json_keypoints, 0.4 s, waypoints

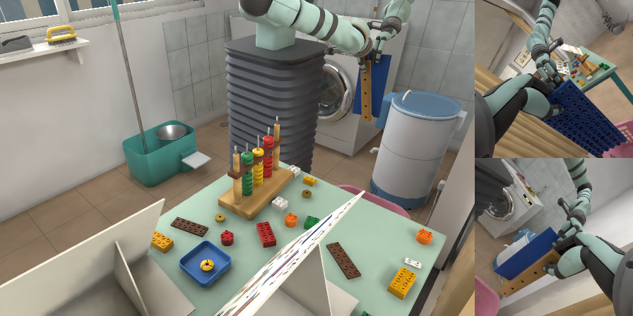R 415 -64 983, 6 40 -92, -12 91 39, 7, tips 13 28 104, 21 47 105, 5 47 105. L 410 9 988, 8 -37 -92, -27 88 -38, 2, tips 12 -31 104, 20 -45 105, 5 -46 105. Base. Camera 860 -1073 1320, -61 57 -55, 70 71 -3
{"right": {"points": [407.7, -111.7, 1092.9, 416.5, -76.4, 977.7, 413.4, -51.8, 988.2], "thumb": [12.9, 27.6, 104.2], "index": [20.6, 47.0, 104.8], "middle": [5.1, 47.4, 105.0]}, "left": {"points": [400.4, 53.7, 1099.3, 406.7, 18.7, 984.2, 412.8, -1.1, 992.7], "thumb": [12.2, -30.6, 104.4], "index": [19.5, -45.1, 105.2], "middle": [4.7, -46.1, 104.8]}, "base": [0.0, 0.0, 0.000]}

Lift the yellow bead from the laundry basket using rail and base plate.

{"right": {"points": [407.9, -111.1, 1092.9, 416.3, -72.4, 979.2, 413.9, -54.1, 987.0], "thumb": [14.9, 42.6, 99.2], "index": [18.5, 38.3, 100.7], "middle": [4.8, 39.0, 101.0]}, "left": {"points": [400.7, 54.6, 1099.3, 407.4, 18.4, 984.7, 412.9, 0.7, 992.3], "thumb": [13.1, -45.4, 99.4], "index": [18.3, -36.7, 101.9], "middle": [4.4, -37.7, 100.4]}, "base": [-57.1, -94.0, -0.017]}
